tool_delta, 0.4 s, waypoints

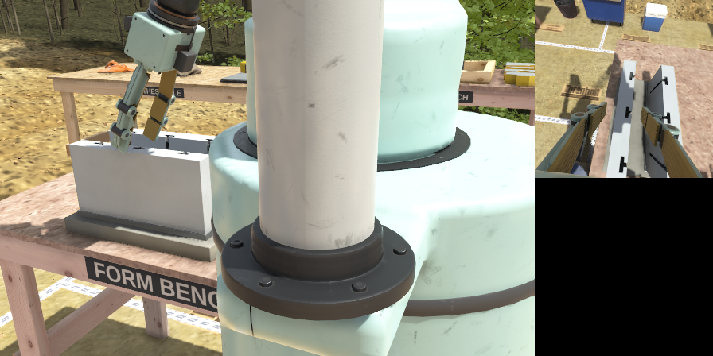R -267 250 990, -40 90 18, 43 1 90, 84. Base. Camera 1185, -1 33 94, 100 3 0

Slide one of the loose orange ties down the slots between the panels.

R515500471500500500515
